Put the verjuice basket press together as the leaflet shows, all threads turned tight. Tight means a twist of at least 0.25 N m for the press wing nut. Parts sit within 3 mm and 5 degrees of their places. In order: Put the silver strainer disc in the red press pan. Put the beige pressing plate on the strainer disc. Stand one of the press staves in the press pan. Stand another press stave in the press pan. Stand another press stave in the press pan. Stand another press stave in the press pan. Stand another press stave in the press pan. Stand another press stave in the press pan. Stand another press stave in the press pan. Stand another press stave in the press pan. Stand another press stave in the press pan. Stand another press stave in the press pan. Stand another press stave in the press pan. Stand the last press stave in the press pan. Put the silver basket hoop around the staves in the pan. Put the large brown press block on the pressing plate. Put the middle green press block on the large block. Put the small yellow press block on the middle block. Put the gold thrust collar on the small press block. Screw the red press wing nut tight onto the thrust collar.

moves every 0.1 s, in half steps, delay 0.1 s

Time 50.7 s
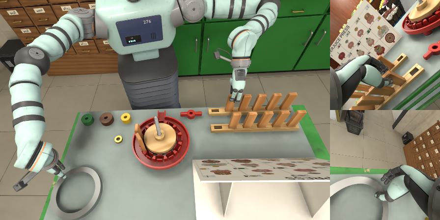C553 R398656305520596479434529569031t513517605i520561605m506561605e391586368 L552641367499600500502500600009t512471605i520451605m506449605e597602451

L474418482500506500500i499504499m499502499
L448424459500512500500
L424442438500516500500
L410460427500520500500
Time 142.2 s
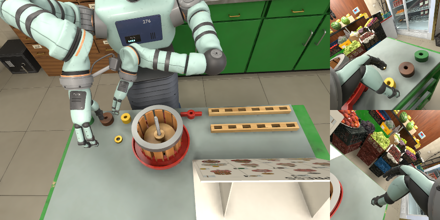C553 R448597310500600502493502400061t513503605i520576605m505576605e393549383 L438646368468594505514500599069t512502605i520420606m506420605e530613385

L442540487499486507500
R505496504 L472536490
L492526497
L503514500502498501500
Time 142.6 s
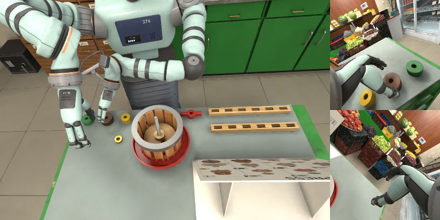C553 R445595309500600500498500400061t513503605i520576605m505576605e391549384 L423654365463593501503500600069t512502605i520420606m506420605e515619386

L502504501
L502498501
hold
hold
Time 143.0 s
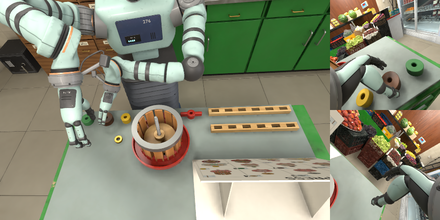C553 R445595310500600500498500400061t513503605i520576605m505576605e390549384 L423656365463593501502500600069t512502605i520420606m506420605e515620387

hold
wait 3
R506496502 L504498501
hold
R505498504
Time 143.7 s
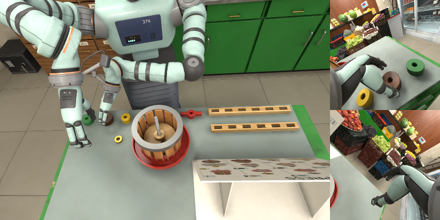C553 R446595309500600500498500400061t513503605i520576605m505576605e391549384 L424656365463593501502499600069t512502605i520420606m506420605e515620387

L503496502
hold
hold
L502506501
L503518502i500499500m500501500
